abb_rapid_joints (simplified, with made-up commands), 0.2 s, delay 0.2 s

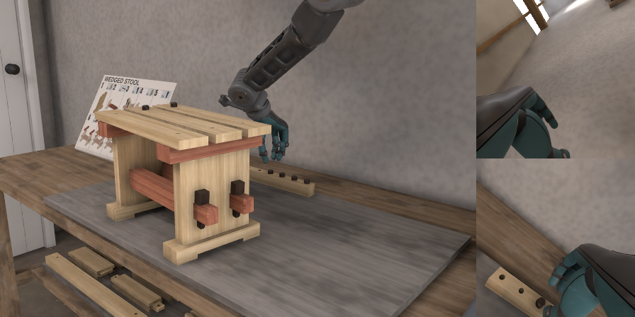R joints -12 22 -37 79 -32 -62 102, 300 -269 98, -5 -5 -100, 70 -71 0, 29, tips 15 25 124, 24 68 125, 6 69 125, -10 40 66. L joints 120 14 -95 110 -33 -27 84, 391 -264 987, 69 -72 0, 64 61 -47, 22, tips 16 -21 124, 15 -72 125, 7 -43 74, -10 -40 66. Torso joints 726. Base. Camera -875 -135 422, 96 -4 -27, -4 -100 0
T_ROB_R: MoveAbsJ [-12.4,21.7,-37.1,79.3,-32.2,-61.9,102.2], v10, fine, tool0;
T_ROB_R: g_MoveTo 29.0;
T_ROB_R: Set_thumb [14.7,24.6,124.4];
T_ROB_R: Set_index [24.1,68.4,125.1];
T_ROB_R: Set_middle [6.1,68.8,125.4];
T_ROB_R: Set_ring [-9.7,40.4,65.6];
T_ROB_L: MoveAbsJ [120.2,14.0,-94.9,110.0,-33.2,-27.0,83.7], v10, fine, tool0;
T_ROB_L: g_MoveTo 21.8;
T_ROB_L: Set_thumb [15.6,-21.0,124.4];
T_ROB_L: Set_index [14.9,-72.4,125.5];
T_ROB_L: Set_middle [6.6,-43.3,74.2];
T_ROB_L: Set_ring [-9.8,-40.4,66.1];
Set_torso [725.7];
Set_base [0.0,0.0,0.0];

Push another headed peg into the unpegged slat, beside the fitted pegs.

T_ROB_R: MoveAbsJ [-9.4,19.3,-38.8,70.6,-34.1,-58.1,106.0], v200, fine, tool0;
T_ROB_R: g_MoveTo 19.7;
T_ROB_R: Set_thumb [14.7,29.6,124.4];
T_ROB_R: Set_index [24.0,64.4,125.1];
T_ROB_R: Set_middle [6.1,63.7,125.4];
T_ROB_R: Set_ring [-9.8,40.4,65.7];
T_ROB_L: MoveAbsJ [120.1,14.0,-94.9,110.0,-33.3,-27.0,83.7], v10, fine, tool0;
